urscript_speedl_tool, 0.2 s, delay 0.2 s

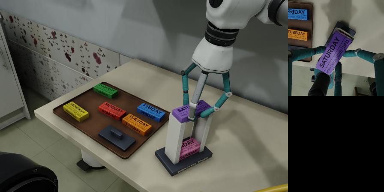R 143 360 456, -6 99 10, 49 12 -87, 37, tips 0 -32 199, 14 15 197, -15 15 197. Camera 1337, 2 57 82, 100 -4 0

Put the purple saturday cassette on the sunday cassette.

speedl(in_tool([-0.001, 0.017, 0.132, 0.00, 0.00, 0.00]), a=5)
rq_move(223)
set_thumb([0.000, 0.000, 0.000])
set_index([0.000, 0.000, 0.000])
set_middle([0.000, 0.000, 0.000])
